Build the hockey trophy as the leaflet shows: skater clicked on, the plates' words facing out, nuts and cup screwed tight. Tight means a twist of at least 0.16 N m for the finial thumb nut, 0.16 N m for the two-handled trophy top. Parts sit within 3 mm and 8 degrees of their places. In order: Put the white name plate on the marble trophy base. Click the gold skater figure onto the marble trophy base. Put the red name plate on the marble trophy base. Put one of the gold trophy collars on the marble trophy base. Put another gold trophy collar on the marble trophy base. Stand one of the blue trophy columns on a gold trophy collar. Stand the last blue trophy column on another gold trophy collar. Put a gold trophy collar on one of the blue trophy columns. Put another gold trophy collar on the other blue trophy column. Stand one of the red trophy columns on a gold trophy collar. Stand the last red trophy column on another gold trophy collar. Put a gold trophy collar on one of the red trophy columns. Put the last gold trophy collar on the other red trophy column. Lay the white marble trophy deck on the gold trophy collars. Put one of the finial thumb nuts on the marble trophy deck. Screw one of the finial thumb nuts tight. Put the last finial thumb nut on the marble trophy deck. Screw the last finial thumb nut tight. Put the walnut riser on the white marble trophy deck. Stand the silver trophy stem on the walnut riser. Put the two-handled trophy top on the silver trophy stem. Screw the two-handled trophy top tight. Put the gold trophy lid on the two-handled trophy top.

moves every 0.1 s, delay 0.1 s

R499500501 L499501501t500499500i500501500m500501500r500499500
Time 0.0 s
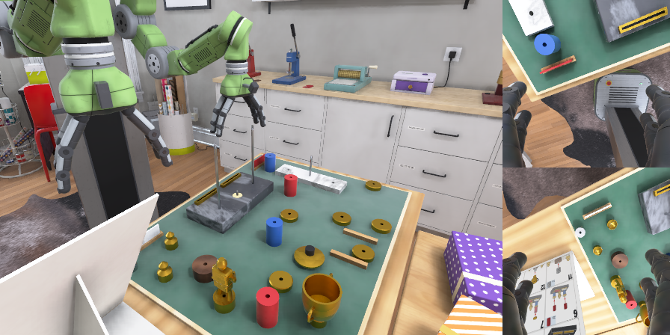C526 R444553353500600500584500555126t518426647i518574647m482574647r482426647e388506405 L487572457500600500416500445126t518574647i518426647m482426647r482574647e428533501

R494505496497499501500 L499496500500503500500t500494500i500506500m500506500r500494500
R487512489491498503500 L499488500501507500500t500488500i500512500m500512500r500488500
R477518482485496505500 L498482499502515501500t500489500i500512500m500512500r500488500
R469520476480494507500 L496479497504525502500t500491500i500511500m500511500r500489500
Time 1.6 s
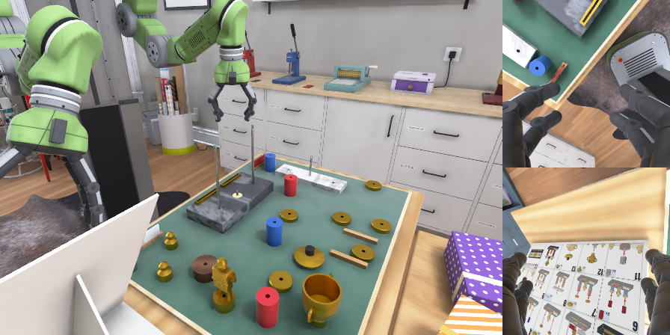C526 R421564334486586450570544556126t518426647i518574647m482574647r482426647e375527417 L484562453500600508400500495059t518541647i518467646m482467646r482533646e430524498

Lt500498500i500494500m500494500r500506500
Li500496500m500496500r500504500
R497501499499500500500
R488501494496500502500
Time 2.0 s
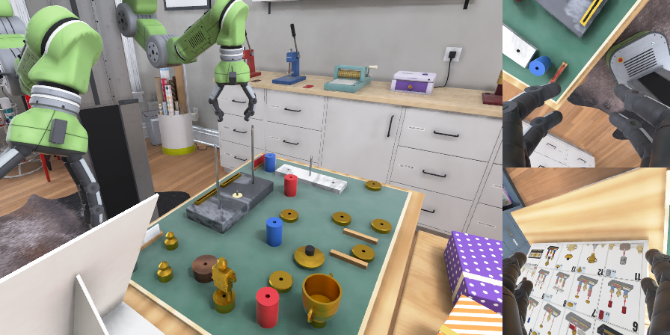C526 R422563334487585450570544556126t518426647i518574647m482574647r482426647e375527417 L484562453500600508400500495058t518538646i518463646m482463646r482537646e430524498

R477501489492499505500
R465500483488498508500
R454499479485498512500
R444495478482497516500
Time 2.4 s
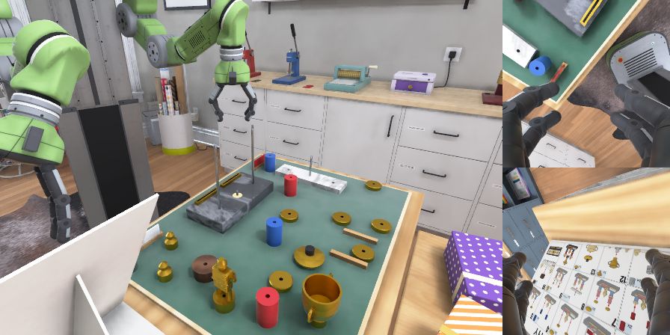C526 R410563327480576438564558551126t518426647i518574647m482574647r482426647e371531420 L484562453500600508400500495059t518538646i518462646m482462646r482538646e430524498

R439489479479495519500
R440481483478493522500
R447475487478491524500
R459470492479490525500
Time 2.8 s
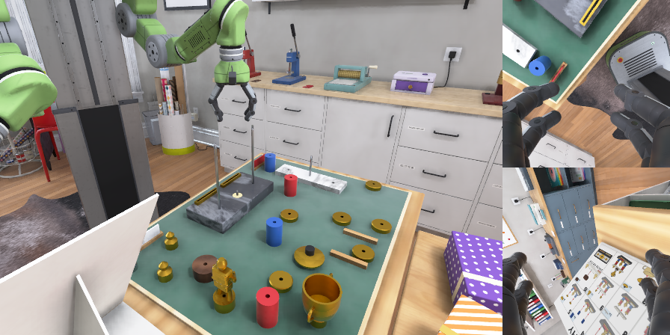C526 R385556317470546417540586533126t518426647i518574647m482574647r482426647e358539428 L484562453500600508400500495059t518538646i518462646m482462646r482538646e430524498

R472467495480488525500
R489465497482486525500
R505464498483485526500
R521465498484483525500
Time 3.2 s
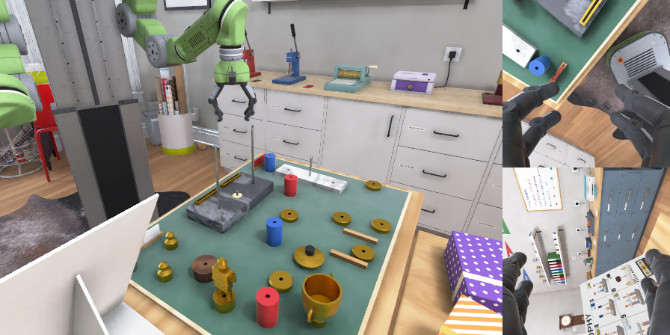C526 R376540314477510403501599511126t518426647i518574647m482574647r482426647e349544438 L484562453500600508400500495059t518538646i518462646m482462646r482538646e430524498

R534467499485481524500
R542471501486480524500
R546476505486479524500
R549482509487479524500
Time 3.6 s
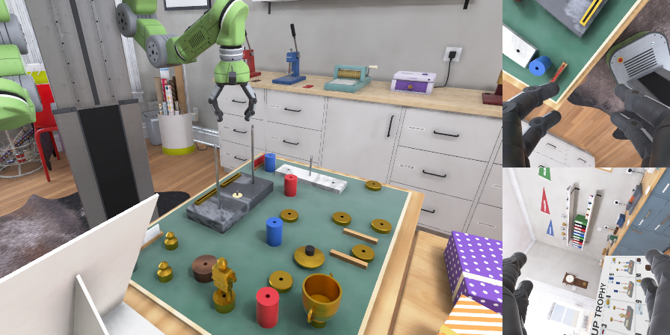C526 R392525314506485401466593484126t518426647i518574647m482574647r482426647e347545440 L484562453500600508400500495059t518538646i518462646m482462646r482538646e430524498

R551488513489479525500
R551495518490478525500
R549502522490478525500
R547509524491478525500
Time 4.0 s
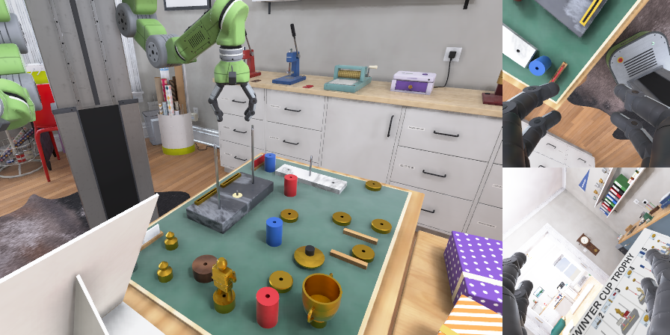C526 R414521321542478412445571456126t518426647i518574647m482574647r482426647e347544440 L484562453500600508400500495059t518538646i518462646m482462646r482538646e430524498

R544515526491478526500
R540521529492479526500
R535527530493480527500
R529533531493480527500
